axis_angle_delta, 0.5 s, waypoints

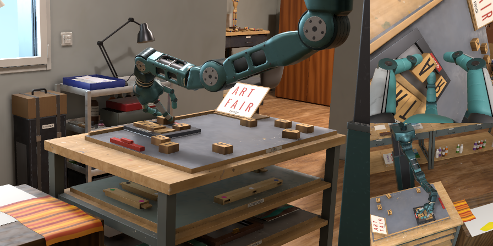R 696 -73 930, -7 -69 -73, -90 -27 34, 44, tips 0 -28 152, 30 17 153, -24 14 153. Base. Camera -729 1382 1347, 66 -72 -22, -73 -68 3

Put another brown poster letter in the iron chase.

position: 0.0 0.1 -1.7; rotation: 0.48 -0.02 0.88 0.1; gripper: 2.9; thumb: 0.0 0.7 -0.2; index: 0.0 0.0 0.0; middle: 0.8 -0.4 -0.3
base: 0.0 0.0 0.0
